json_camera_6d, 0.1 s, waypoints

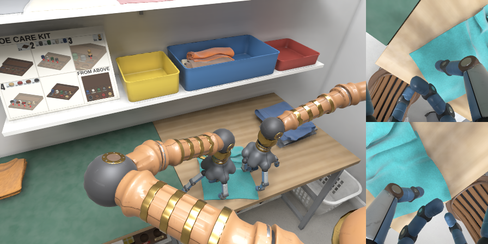R 292 225 1033, -9 72 69, 32 68 -66, 75, tips 0 -22 179, 139 0 161, 0 72 179, 22 0 137. L 136 258 992, 1 69 72, -32 -68 66, 71, tips 0 36 179, 140 0 161, 0 -54 181, 23 0 138. Base. Camera 920, 1 -77 -64
{"right": {"position": [0.292, 0.225, 1.033], "rotation": [0.943, -0.162, 0.292, 0.321, 0.680, -0.659], "gripper": 0.075, "thumb": [0.000, -0.022, 0.179], "index": [0.139, 0.000, 0.161], "middle": [0.000, 0.072, 0.179], "ring": [0.022, 0.000, 0.137]}, "left": {"position": [0.136, 0.258, 0.992], "rotation": [-0.948, 0.238, -0.213, -0.319, -0.681, 0.659], "gripper": 0.071, "thumb": [0.000, 0.036, 0.179], "index": [0.140, 0.000, 0.161], "middle": [0.000, -0.054, 0.181], "ring": [0.023, 0.000, 0.138]}, "base": [0.000, 0.000, 0.000]}

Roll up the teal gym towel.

{"right": {"position": [0.292, 0.225, 1.033], "rotation": [0.942, -0.160, 0.295, 0.322, 0.677, -0.662], "gripper": 0.075, "thumb": [0.000, -0.022, 0.178], "index": [0.140, 0.000, 0.160], "middle": [0.000, 0.073, 0.179], "ring": [0.022, 0.000, 0.138]}, "left": {"position": [0.136, 0.258, 0.992], "rotation": [-0.948, 0.238, -0.213, -0.319, -0.681, 0.659], "gripper": 0.058, "thumb": [0.000, 0.037, 0.179], "index": [0.140, 0.000, 0.161], "middle": [0.000, -0.039, 0.180], "ring": [0.023, 0.000, 0.138]}, "base": [0.000, -0.001, 0.000]}
